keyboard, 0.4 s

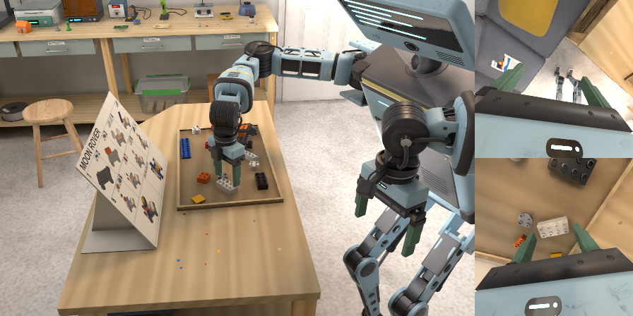R -42 752 1082, 1 100 0, 66 -1 -76, 73. L 257 547 613, 0 100 0, -47 0 88, 110. Camera 1628, -1 54 84, 100 2 0

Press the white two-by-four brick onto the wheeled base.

R> a1 f7 s1
